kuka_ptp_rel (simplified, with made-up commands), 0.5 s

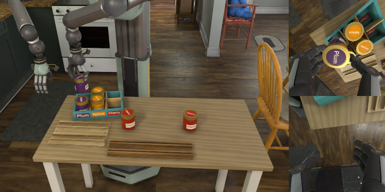R joints 80 53 -111 107 -63 -14 128, 443 -286 937, 1 1 -100, 97 25 1, 91, tips 0 -55 145, 23 54 146, 0 53 147, -23 54 147. L joints 89 -6 -111 97 -68 -3 86, 379 -100 997, -1 -2 -100, 28 96 -2, 64, tips 0 40 144, 23 -35 146, 0 -42 147, -23 -36 147. Torso joints 911. Base. Camera 1441 691 1703, -78 -31 -55, -36 93 -2

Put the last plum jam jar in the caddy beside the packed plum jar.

R: PTP_REL {A1 -0.12, A2 0.15, A3 -0.05, A4 -0.03, A5 0.22, A6 -0.06, A7 -0.23}
R: GRIP(91.6)
L: PTP_REL {A1 -3.17, A2 -0.51, A3 -0.09, A4 -2.49, A5 -0.41, A6 -2.18, A7 -1.84}
L: GRIP(49.3)
SET_torso({t1 0.9})
